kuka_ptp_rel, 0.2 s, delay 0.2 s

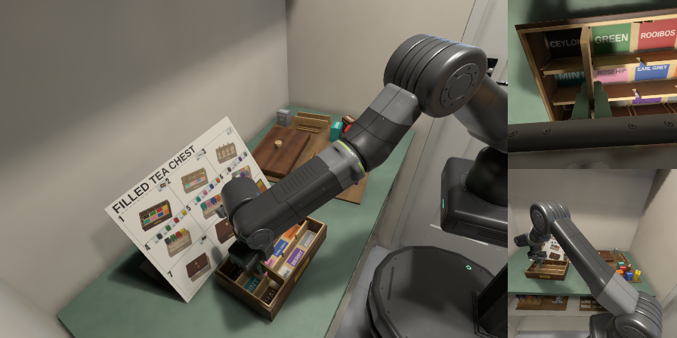R joints -47 65 48 3 68 57, 558 459 60, -5 1 -100, -18 -98 0, 4. Torso joints 473. Base. Camera 348 755 667, 41 -65 -64, -89 -45 -11

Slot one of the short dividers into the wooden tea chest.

PTP_REL {A1 -0.01, A2 -0.03, A3 0.14, A4 -0.01, A5 -0.19, A6 0.00}
GRIP(16.4)
